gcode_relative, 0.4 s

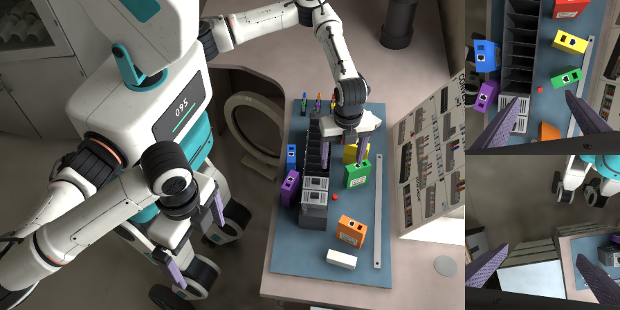R 360 -275 412, 0 0 -100, 0 100 0, 128. L 481 205 169, 0 -1 -100, 84 55 0, 85. Base. Camera 658 -513 1138, -38 50 -78, 87 48 -11

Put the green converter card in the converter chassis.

T2 G91 G1 X33.6 Y42.7 Z-23.5 A0.2 B0.1 C11.1 S84.7
